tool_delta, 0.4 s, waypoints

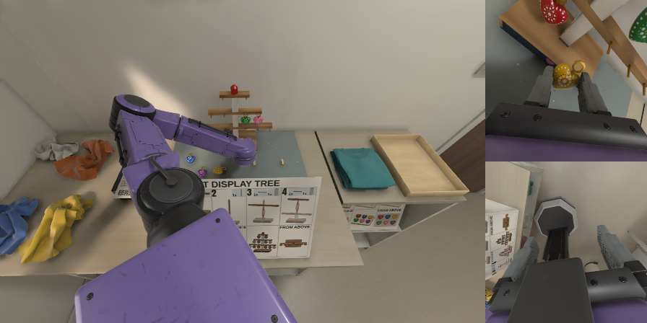R 378 316 -44, 0 100 0, 54 0 -84, 94. L -2 623 583, -3 66 75, 83 -40 39, 41. Base. Head 57 52. Camera 708, 0 78 62, 100 0 0

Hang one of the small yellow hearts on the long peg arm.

R500500500500500500500 L458608511466550492497 B500500500
